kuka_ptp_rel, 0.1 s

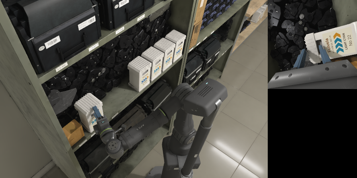R joints -121 16 85 -89 96 11, -20 501 164, 91 42 0, 0 0 -100, 46. Camera -720 352 1141, 65 -4 -76, -5 -100 0

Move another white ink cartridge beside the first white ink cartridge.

PTP_REL {A1 -0.82, A2 0.06, A3 -0.06, A4 0.15, A5 0.80, A6 0.02}
